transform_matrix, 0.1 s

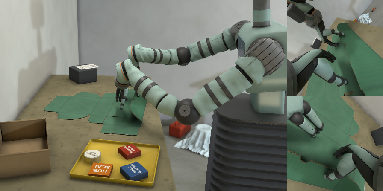R 559 -74 30, -41 9 -91, 88 -23 -42, 58, tips 12 5 105, 18 75 106, 3 76 105. L 582 52 43, 11 -1 -99, -35 94 -5, 64, tips 12 -1 105, 17 -78 105, 4 -78 105. Base. Camera 307 1300 537, 13 -93 -34, -99 -15 4
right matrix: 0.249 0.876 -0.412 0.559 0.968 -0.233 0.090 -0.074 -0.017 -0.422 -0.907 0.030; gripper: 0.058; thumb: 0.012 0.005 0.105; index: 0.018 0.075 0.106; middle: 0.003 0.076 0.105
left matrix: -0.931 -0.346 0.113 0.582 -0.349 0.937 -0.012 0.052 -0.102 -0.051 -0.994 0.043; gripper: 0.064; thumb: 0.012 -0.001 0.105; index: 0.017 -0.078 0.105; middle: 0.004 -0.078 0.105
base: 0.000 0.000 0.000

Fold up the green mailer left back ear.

right matrix: 0.253 0.866 -0.431 0.558 0.967 -0.239 0.087 -0.075 -0.027 -0.438 -0.898 0.021; gripper: 0.044; thumb: 0.016 0.009 0.106; index: 0.017 0.075 0.106; middle: 0.003 0.075 0.106
left matrix: -0.870 -0.481 0.113 0.599 -0.487 0.872 -0.039 0.073 -0.079 -0.089 -0.993 0.047; index: 0.017 -0.077 0.105
